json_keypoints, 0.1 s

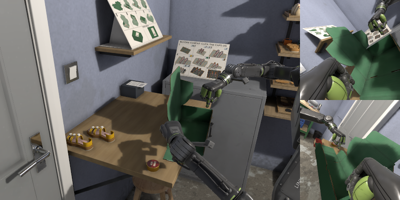R 459 -94 1029, 18 33 -93, 49 79 37, 0, tips 21 45 80, 18 47 124, 6 44 74, -10 41 66, -22 39 60. L 527 187 986, 36 -52 -77, -45 63 -63, 0, tips 21 -44 80, 17 -48 124, 6 -43 75, -10 -40 66, -22 -38 60. Base. Camera 239 960 1515, 41 -81 -41, -89 -46 1
{"right": {"points": [437.7, -132.9, 1140.4, 454.1, -101.6, 1025.3, 463.9, -85.8, 1032.8], "thumb": [21.4, 44.5, 80.0], "index": [17.6, 47.0, 124.2], "middle": [6.1, 43.7, 74.4], "ring": [-9.9, 40.6, 66.2], "little": [-22.4, 38.8, 59.8]}, "left": {"points": [483.8, 249.4, 1078.8, 522.5, 193.0, 979.7, 531.4, 180.4, 992.4], "thumb": [21.2, -43.9, 80.3], "index": [17.2, -47.9, 124.5], "middle": [5.9, -43.4, 74.8], "ring": [-10.1, -39.8, 66.5], "little": [-22.2, -38.4, 60.1]}, "base": [0.0, 0.0, 0.000]}

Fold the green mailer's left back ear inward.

{"right": {"points": [451.5, -92.9, 1132.3, 468.4, -61.7, 1017.2, 478.1, -45.9, 1024.7], "thumb": [21.9, 44.8, 80.6], "index": [17.6, 48.2, 124.5], "middle": [5.7, 43.6, 74.2], "ring": [-10.2, 40.2, 66.7], "little": [-22.6, 39.0, 60.4]}, "left": {"points": [484.2, 250.5, 1078.2, 522.9, 194.0, 979.1, 531.8, 181.4, 991.8], "thumb": [21.7, -44.2, 79.9], "index": [16.9, -47.8, 125.0], "middle": [5.9, -43.3, 74.7], "ring": [-10.2, -39.1, 67.1], "little": [-21.7, -39.0, 60.9]}, "base": [0.0, 0.2, 0.000]}
